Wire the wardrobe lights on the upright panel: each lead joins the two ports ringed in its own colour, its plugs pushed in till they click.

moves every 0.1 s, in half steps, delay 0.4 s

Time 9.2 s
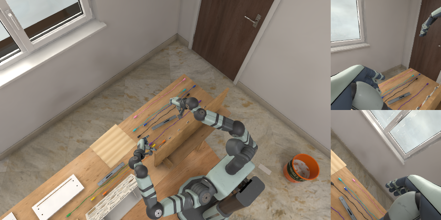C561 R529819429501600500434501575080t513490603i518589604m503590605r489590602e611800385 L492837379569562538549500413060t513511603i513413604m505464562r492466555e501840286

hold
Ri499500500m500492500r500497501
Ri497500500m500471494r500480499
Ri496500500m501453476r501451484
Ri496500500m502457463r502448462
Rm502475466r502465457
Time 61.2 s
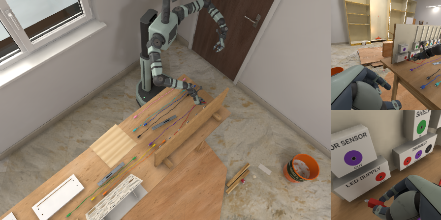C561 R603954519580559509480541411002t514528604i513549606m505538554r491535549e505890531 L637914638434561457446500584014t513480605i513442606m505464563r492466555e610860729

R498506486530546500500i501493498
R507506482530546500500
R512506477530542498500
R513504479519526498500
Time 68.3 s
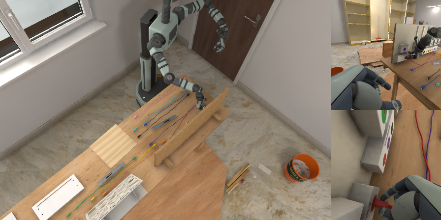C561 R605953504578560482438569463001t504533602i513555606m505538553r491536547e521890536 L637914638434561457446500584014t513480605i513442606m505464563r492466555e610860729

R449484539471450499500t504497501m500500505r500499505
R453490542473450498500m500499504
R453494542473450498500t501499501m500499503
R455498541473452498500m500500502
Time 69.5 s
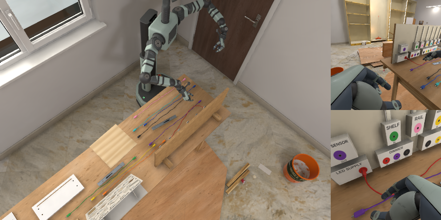C561 R577945528574562527509532406015t512520605i513559605m505537562r491534555e474879530 L637914638434561457446500584014t513480605i513442606m505464563r492466555e610860729

R474532531473452498500
R480534524476458499500
R486532517482468499500
R491520510490482498500
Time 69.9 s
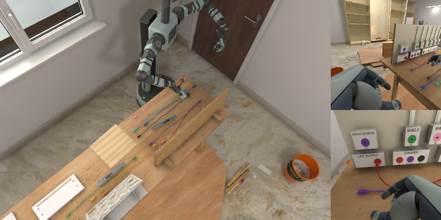C561 R569950536562568539542513410015t512520605i513559605m505537562r491534555e469877531 L637914638434561457446500584014t513480605i513442606m505464563r492466555e610860729

hold
hold
hold
R517514514500496500500t501501500i500499500e512524502
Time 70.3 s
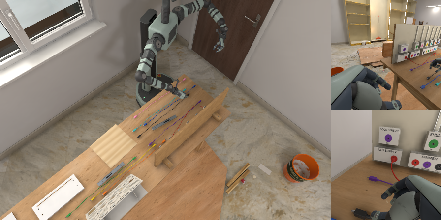C561 R565957541551574544564501424015t512520605i513559605m505537562r491534555e469879531 L637914638434561457446500584014t513480605i513442606m505464563r492466555e610860729

R532532528500492500500t501506499i500495499e528546503
R532542530501492502500t501502500i500499500
R524538520498492501500t500503500i500498500
R512530512t500506499i500494499m500500499r500500499
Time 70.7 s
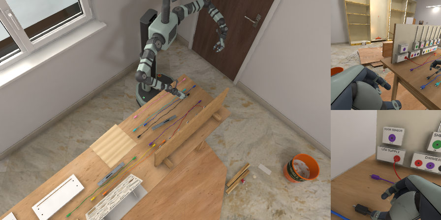C561 R565957541551574544566500425015t512520605i513559605m505537562r491534555e470881532 L637914638434561457446500584014t513480605i513442606m505464563r492466555e610860729

R503520507500498500500t500502500i500498500m500500501r500500501
Rt500504500i500496500
R498502501i500498501m500500501r500500501
Rt499503500i500497500
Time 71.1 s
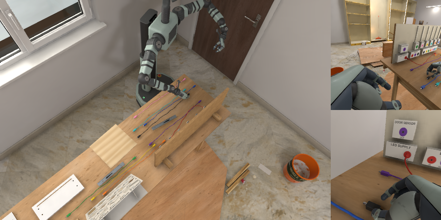C561 R572966546548574547570500429011t513523605i513557605m505537562r491534555e476889532 L637914638434561457446500584014t513480605i513442606m505464563r492466555e610860729

Rt499504500i500495500
R498498501t499504500i501495500
R498488501t499501500i500499500
R497472497500502500500t500506498i501493498m500500499r500500499
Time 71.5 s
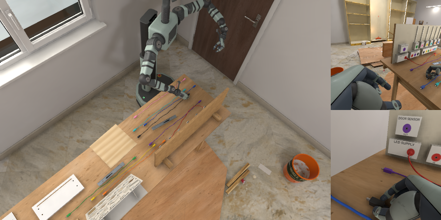C561 R572967547548574547570500429004t514527604i513553605m506537563r491534556e476889532 L637914638434561457446500584014t513480605i513442606m505464563r492466555e610860729

R493448490506514499500t501509496i501491496m500500497r500500497
R489432481515528500500t501508497i501493497
R486434467522538501500t501509498i502492498m500500497
R483442455526544500500i501492498m500500497r500500498
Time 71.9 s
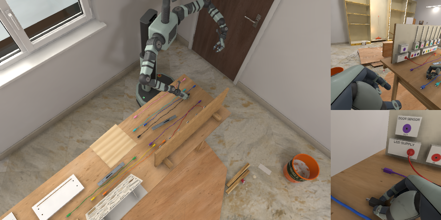C561 R572966546547574547570500429003t513528605i513551606m506537563r491534556e476888532 L637914638434561457446500584014t513480605i513442606m505464563r492466555e610860729

R481454445527548502500r500500498
R481466441527550502500m500500497r500500498
R483474440527548502500
R480482439527548502500m500500497r500500498
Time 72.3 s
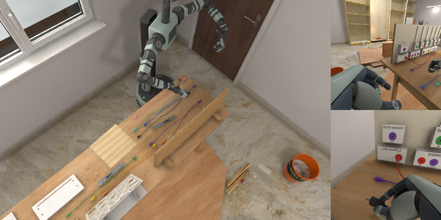C561 R570953541557569544554510416001t513530604i514550605m506537559r491534553e470879531 L637914638434561457446500584014t513480605i513442606m505464563r492466555e610860729

R481488434527550502500
R484494433527550502500
R486498432527548502500m500501498r500501498
R488502431527548502500
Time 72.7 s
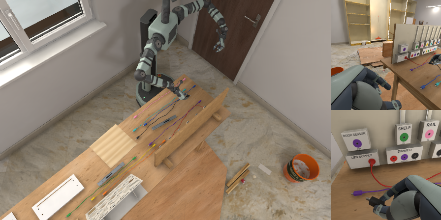C561 R567946528570562534522527406001t513530605i513550606m506537556r491534551e467873531 L637914638434561457446500584014t513480605i513442606m505464563r492466555e610860729

R489506429527550502500
R491510428527550502500e528524494
R494514426527548502500
R499520426527548502500
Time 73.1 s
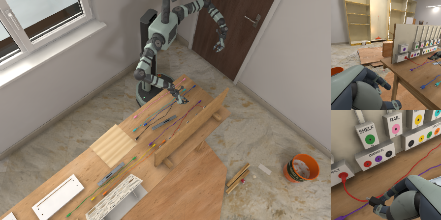C561 R564945513579558519488545412001t513530605i513550606m506537554r491534549e469872531 L637914638434561457446500584014t513480605i513442606m505464563r492466555e610860729

R508520423527550502500r500501500
R513526423525548502500t501509497i501491497
R518526436520538502500t501508497
R521524447513526501500t502510497i502490497r500501499
